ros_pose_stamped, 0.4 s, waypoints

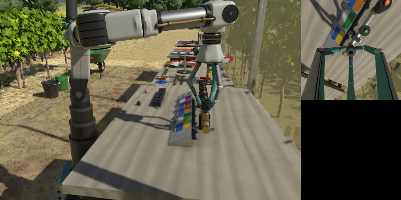R 463 -555 117, 0 0 -100, 95 -31 0, 26, tips 0 -20 198, 17 11 199, -16 10 199. Base. Camera 103 -1269 387, 21 93 -31, 98 -22 0
pose: {position: {x: 0.4626, y: -0.5553, z: 0.1169}, orientation: {x: -0.811, y: -0.585, z: -0.001, w: 0.002}}
gripper: {position: 0.0263}
thumb: {thumb_x: 0.0000, thumb_y: -0.0198, thumb_z: 0.1984}
index: {index_x: 0.0169, index_y: 0.0109, index_z: 0.1987}
middle: {middle_x: -0.0161, middle_y: 0.0097, middle_z: 0.1988}
base: {forward: 0.0000, left: 0.0000, turn_left: 0.000}

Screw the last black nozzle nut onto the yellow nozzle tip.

pose: {position: {x: 0.4626, y: -0.5553, z: 0.1049}, orientation: {x: -0.812, y: -0.583, z: 0.002, w: 0.002}}
gripper: {position: 0.0111}
thumb: {thumb_x: 0.0000, thumb_y: -0.0094, thumb_z: 0.1954}
index: {index_x: 0.0013, index_y: 0.0024, index_z: 0.1927}
middle: {middle_x: 0.0000, middle_y: 0.0006, middle_z: 0.1924}
base: {forward: 0.0001, left: -0.0008, turn_left: 0.000}
